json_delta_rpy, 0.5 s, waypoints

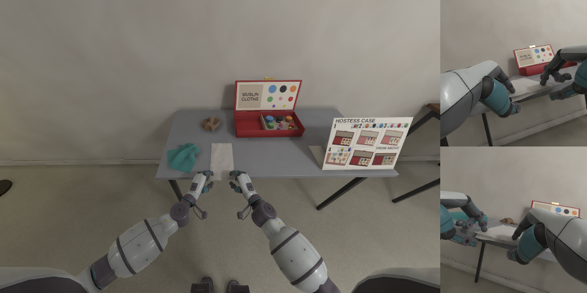R 541 -66 1, 58 47 -67, 76 0 65, 16, tips 22 33 153, 23 84 155, 8 55 93. L 541 50 1, 57 -46 -68, -77 -1 -64, 16, tips 22 -33 154, 23 -84 155, 9 -54 93. Base. Head 0 48. Camera 126 0 733, 67 0 -74, 0 -100 0

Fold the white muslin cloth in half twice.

{"right": {"position": {"x": -2.0, "y": 0.0, "z": -0.1}, "grip": 0.08, "thumb": {"thumb_x": 0.0, "thumb_y": 3.9, "thumb_z": 0.0}, "index": {"index_x": 0.2, "index_y": -3.7, "index_z": -0.9}, "middle": {"middle_x": 0.0, "middle_y": 0.0, "middle_z": -0.2}}, "left": {"position": {"x": -2.0, "y": 0.0, "z": -0.2}, "grip": 0.06, "thumb": {"thumb_x": 0.0, "thumb_y": -5.9, "thumb_z": 0.0}, "index": {"index_x": 1.2, "index_y": 7.8, "index_z": 0.4}, "middle": {"middle_x": 0.0, "middle_y": 0.0, "middle_z": 0.1}}, "base": {"forward": 0.1, "left": 0.0, "turn_left": 0.0}, "head": {"pan": 0.1, "tilt": 0.0}}
